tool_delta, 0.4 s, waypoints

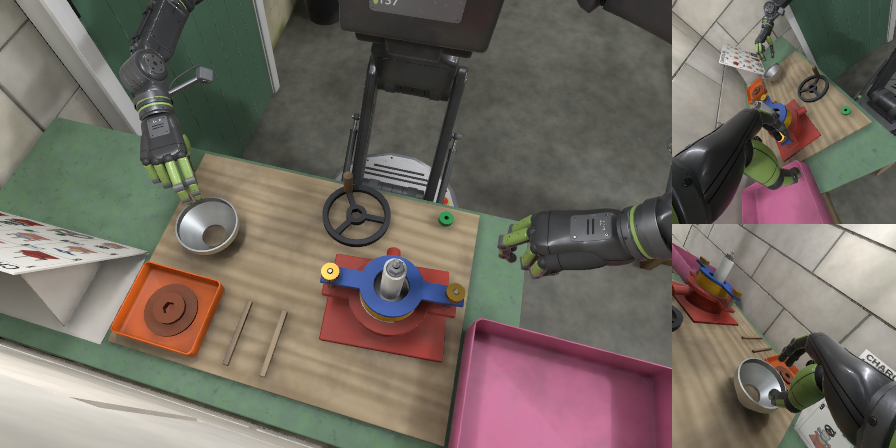R -286 655 417, 17 86 -48, 27 -51 -82, 45, tips 15 17 124, 24 77 125, 6 77 125, -10 41 66, -22 39 59. L 263 553 232, 1 100 0, 96 -1 -27, 52, tips 15 -13 124, 24 -81 125, 7 -80 125, -10 -40 66, -21 -39 60. Base. Camera 787, -3 89 46, 100 3 0

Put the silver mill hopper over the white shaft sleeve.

R500490517500500500499t500500500r500500500l500500500 L500501500500500500499t500500500i500500500m500499500r500500500l501500499 B500500500
